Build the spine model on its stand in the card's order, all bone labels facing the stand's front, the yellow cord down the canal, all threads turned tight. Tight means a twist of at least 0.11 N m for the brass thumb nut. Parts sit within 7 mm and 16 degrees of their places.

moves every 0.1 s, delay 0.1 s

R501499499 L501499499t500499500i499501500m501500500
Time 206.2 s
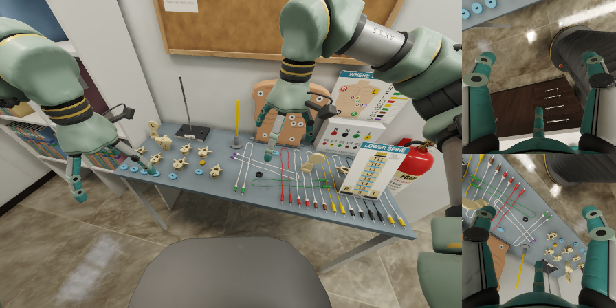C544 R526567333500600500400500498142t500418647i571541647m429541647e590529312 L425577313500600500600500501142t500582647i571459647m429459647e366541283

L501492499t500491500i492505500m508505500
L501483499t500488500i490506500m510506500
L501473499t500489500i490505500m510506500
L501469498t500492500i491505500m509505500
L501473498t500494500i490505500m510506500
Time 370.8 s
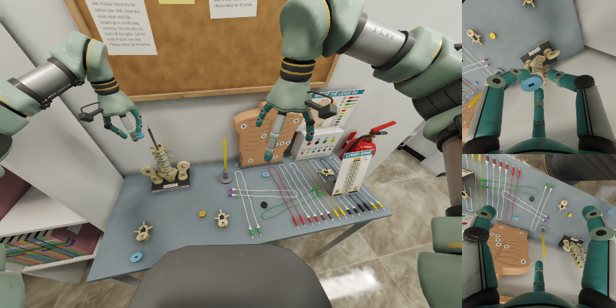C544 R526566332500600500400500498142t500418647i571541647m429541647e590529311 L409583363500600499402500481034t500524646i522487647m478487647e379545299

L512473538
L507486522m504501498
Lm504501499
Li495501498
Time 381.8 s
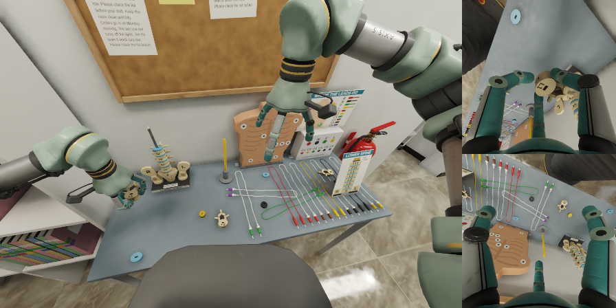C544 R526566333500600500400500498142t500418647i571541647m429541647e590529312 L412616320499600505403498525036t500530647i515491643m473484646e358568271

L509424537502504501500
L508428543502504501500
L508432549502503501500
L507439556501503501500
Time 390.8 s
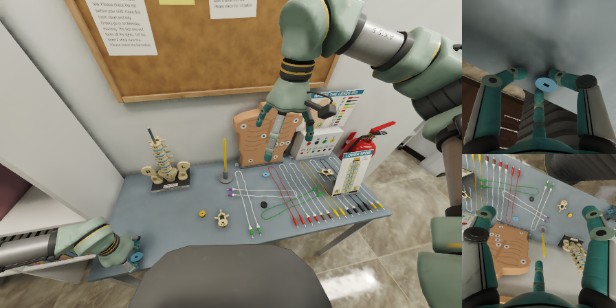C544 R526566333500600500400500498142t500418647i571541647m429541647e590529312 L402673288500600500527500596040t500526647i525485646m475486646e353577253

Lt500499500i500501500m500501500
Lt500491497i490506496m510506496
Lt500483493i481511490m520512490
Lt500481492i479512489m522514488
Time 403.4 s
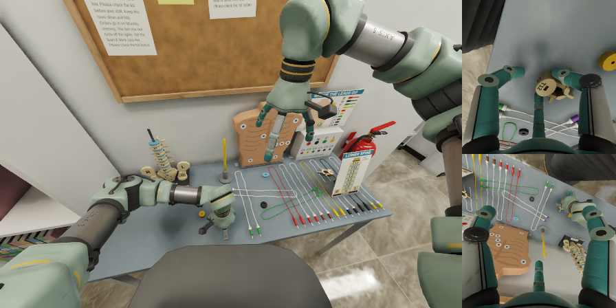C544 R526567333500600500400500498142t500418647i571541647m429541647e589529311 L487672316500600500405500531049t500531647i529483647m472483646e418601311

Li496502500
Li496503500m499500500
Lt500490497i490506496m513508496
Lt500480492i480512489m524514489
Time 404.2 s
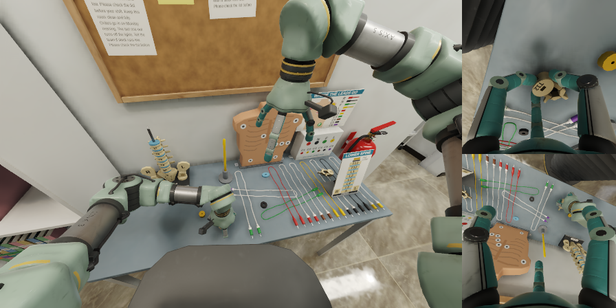C544 R526567333500600500400500498142t500418647i571541647m429541647e589529311 L487672316500600500405500531029t500527645i511494640m480481645e418601311

L491460507t500483494i496502499m513522492
L480443515t500485495i498501499m511520493
L471432522501500500500t500487496i500499501m509519495
L464427527t500492497i507495503m504514497
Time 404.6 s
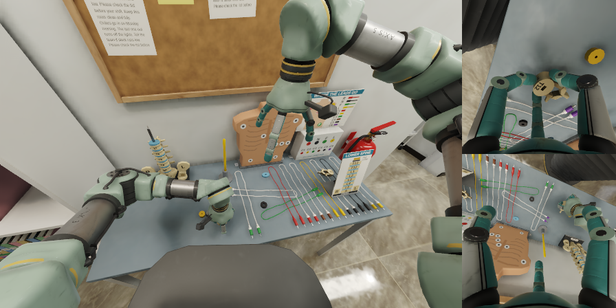C544 R526567333500600500400500498142t500418647i571541647m429541647e589529311 L484663318500600500405500531030t500528646i511493641m478482646e415595313

L462425529502501500500t500493498i508495504m503512498
L460425529502501500500t500493498i506497502m504510497
L460425530503501500500
L461425530i500501500m507509497
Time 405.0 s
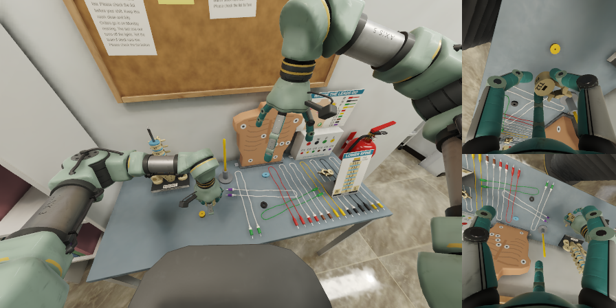C544 R526567332500600500400500498142t500418647i571541647m429541647e590529311 L473640327500600502405499531037t500529647i518489644m474484647e404578314

L461425530503500501500t500490497i498502499m508510496
L460425530i497502499m509511496
L459426531503500501500
L457428532t500491497i499500500
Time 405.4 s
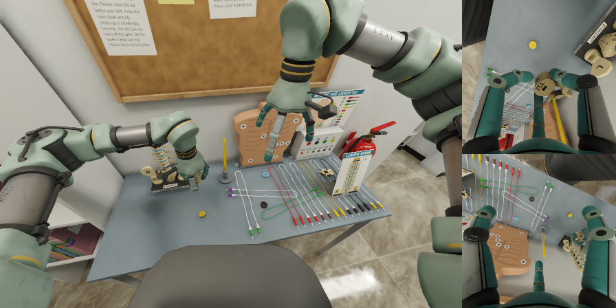C544 R526567332500600500400500498142t500418647i571541647m429541647e590529311 L461617337500600505405498532036t500528647i517490643m474484647e394561312

L455431534502501501500t500492497i501499500m508510496
L453433536t500493498i502499501m507510497
L450437538m506509497
L448440541501500500500
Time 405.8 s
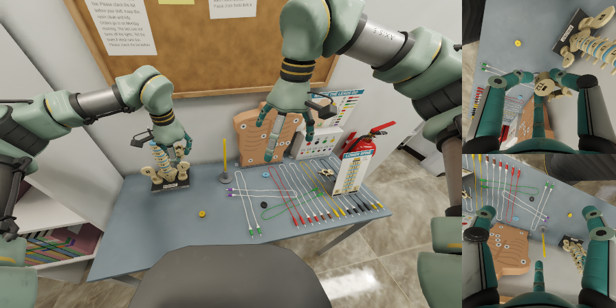C544 R526567332500600500400500498142t500418647i571541647m429541647e590529311 L447595348499600507405497532036t500528647i516490643m474484647e388545307

L445447543
L442454545
L443465543t500493498i501499500
L449477538
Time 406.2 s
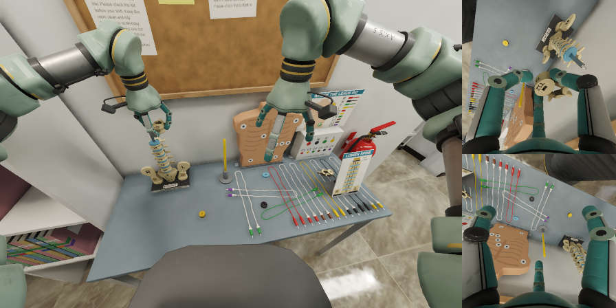C544 R526567332500600500400500498142t500418647i571541647m429541647e590529311 L430578362500600507405497532037t500529647i517490644m474484647e387533303

L462487528i502499500m506508497
L478494516i501500500
hold
Lt500491497i498501499m508510496
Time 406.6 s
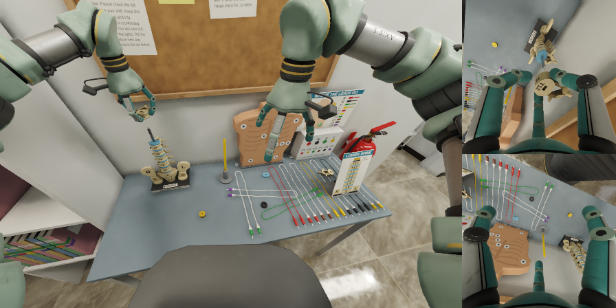C544 R526567332500600500400500498142t500418647i571541647m429541647e590529311 L416572372500600507405498532038t500529647i519489644m474484647e390529304

Li497502499m509511496
Lt500490497
Lt500491497
Li499500500
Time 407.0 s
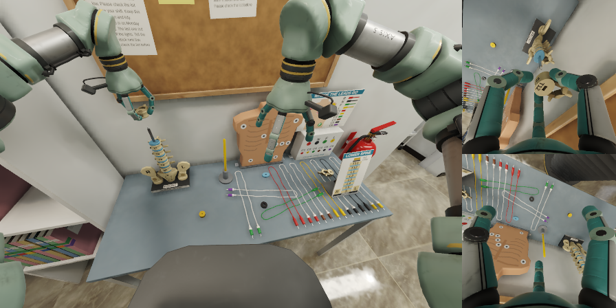C544 R526566332500600500400500498142t500418647i571541647m429541647e590529311 L415572373499600508405497532035t500528647i516491643m474484647e390529304

L501499499t500492497i501499500m508510496
L502499499i502499501m507510497
Lt500493498i502499501m506509497
Lm507510497
Lt500492498i499500500
hold
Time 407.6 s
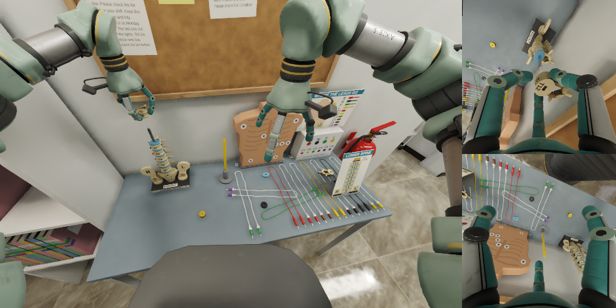C544 R526567332500600500400500498142t500418647i571541647m429541647e590529311 L416572373499600508405497532037t500529647i518490644m474484647e391529304

Li500500499
L500501498t500493498i502499500m506509497
L500511498498501500500t500494498i503499501m505508497
L499522498497502500500t500495498i503498501
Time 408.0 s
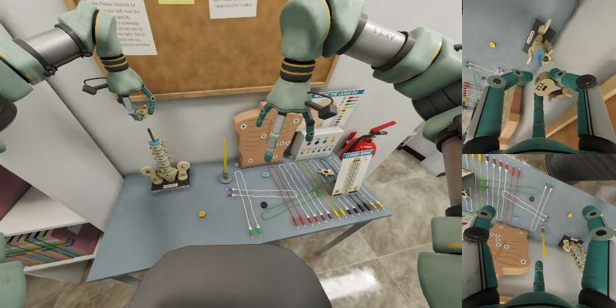C544 R526567332500600500400500498142t500418647i571541647m429541647e590529311 L416572373499600508405497532037t500528647i518490644m474484647e391529304

L500528498497502500500t500494498i501500501m506508497
L500527498t500492497i498501499m508509496
L500523498t500489496i495503498m511511495
L501519498i494503498m512511495
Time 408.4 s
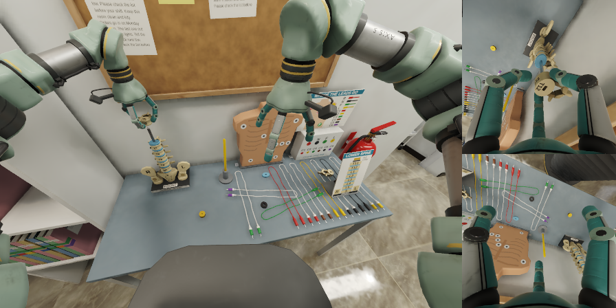C544 R526567332500600500400500498142t500418647i571541647m429541647e590529311 L415581373499600505406498534037t500529647i519489644m474484647e390534305

L501518498m511512495
L501521498i498501499
L501531498t500491497i501500500m509512496
L501540498t500492497i502499501m508511496
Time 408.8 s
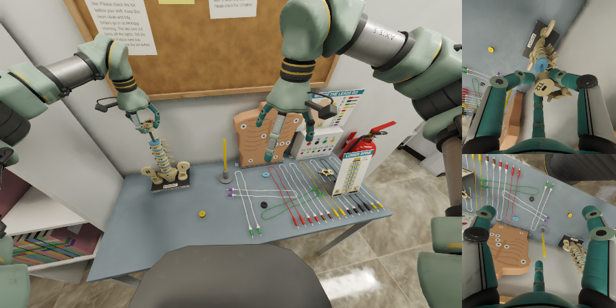C544 R526566332500600500400500498142t500418647i571541647m429541647e590529311 L415588373499600505406498534033t500528647i514492642m475484646e388538305

L500540498i503498501
L500533498t500492498m507510497
L501520498m508510496
Lt500490497i499501500m510512496
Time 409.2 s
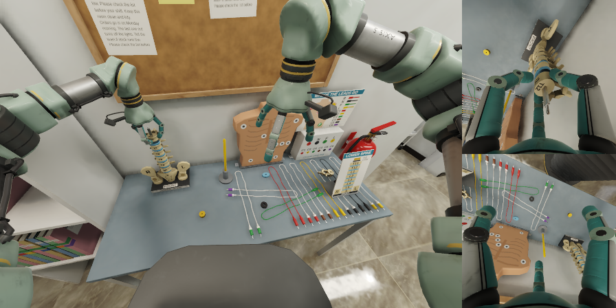C544 R526567332500600500400500498142t500418647i571541647m429541647e590529311 L415600373499600505406498534036t500528647i517490643m474484647e386545305

hold
Lt500491497i499501500m509511496
Lt500492497i501499500m508510496
Lt500493498i502498501m506509497
Lt500496499i501499501m503505499
Lt500499500i499501500m501500500
Lt500501500i500500499m499499500
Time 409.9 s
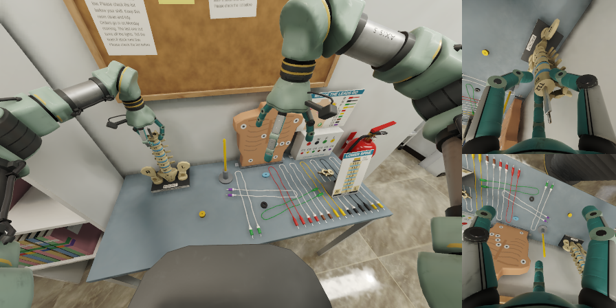C544 R526566332500600500400500498142t500418647i571541647m429541647e590529311 L415601373499600505406498534037t500529647i516490644m473484647e386547306

Lt500503500i502499500m498499500
Lt500504500i504498500m497499500
Lt500507500i510495502m494497500
Lt500505499i511494502m496498499
Lt500502499i510494502m498500499
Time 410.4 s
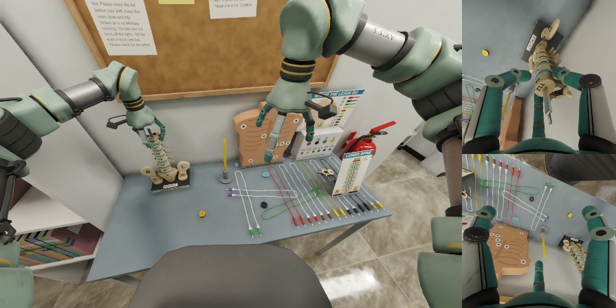C544 R526567332500600500400500498142t500418647i571541647m429541647e590529311 L415602373499600505406498534048t500535647i522487644m469481647e386547306

hold
hold
Li502499501
hold
L500492499
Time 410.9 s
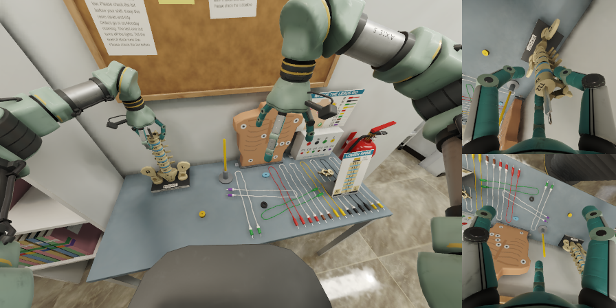C544 R526566332500600500400500498142t500418647i571541647m429541647e590529311 L415602373499600505406498534056t500536646i530483646m468482646e386547306

L500481499
L510474492499500500500
L527476479498500500500
L543484466497501500500
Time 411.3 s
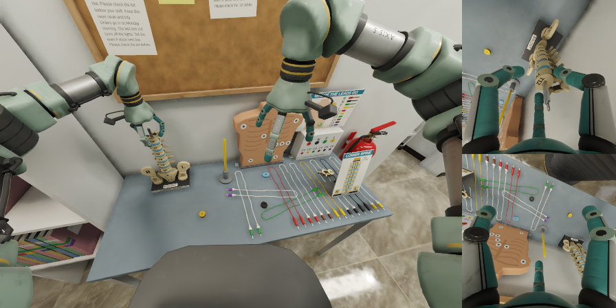C544 R526567332500600500400500498142t500418647i571541647m429541647e590529311 L416597372499600504406498534056t500536646i531482647m468482646e386544305

L553493458496501500500
L553498458
L546501463497500499500
L534502473
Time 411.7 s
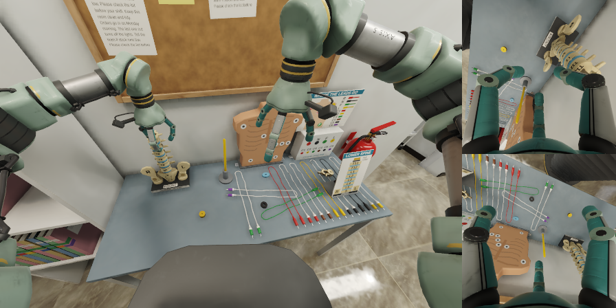C544 R526566332500600500400500498142t500418647i571541647m429541647e590529311 L432594360499600501406499535056t500536646i531482647m468482646e387542305

L519501484
hold
L502499496500500500500
hold
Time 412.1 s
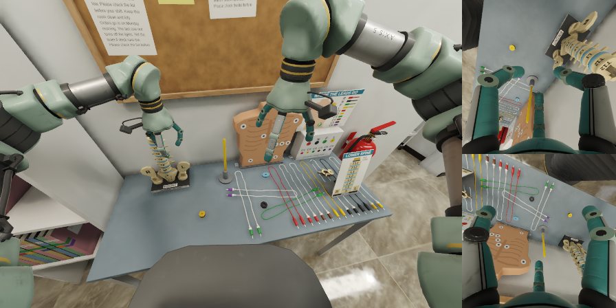C544 R526567332500600500400500498142t500418647i571541647m429541647e590529311 L438595355500600500406500535056t500536646i531482647m468482646e388543306

hold
hold
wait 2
B501496497
B504484488
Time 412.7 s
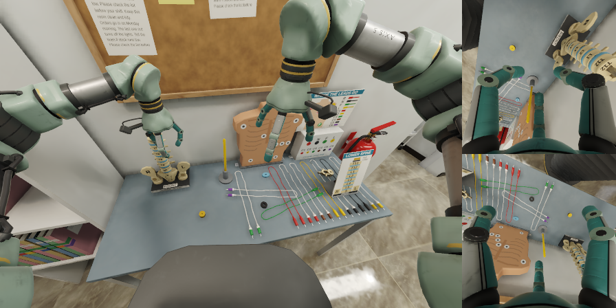C544 R526567332500600500400500498142t500418647i571541647m429541647e590529311 L438595355500600500406500535056t500536646i531482647m468482646e387543306

B507468476
B509456466
B510453463
B509458467
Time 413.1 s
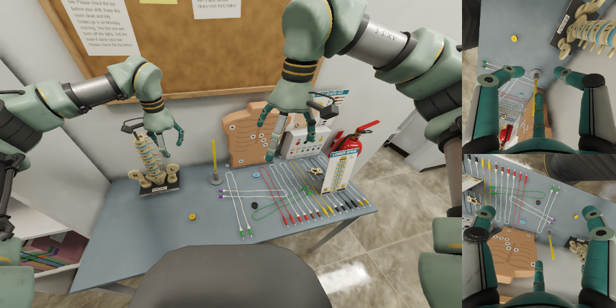C544 R528566333501600500400501499142t500418647i571541647m429541647e595529311 L440595356501600500406501535056t500536646i531482647m468482646e392543308

B507471478
B503485489
B504487489
B509476479
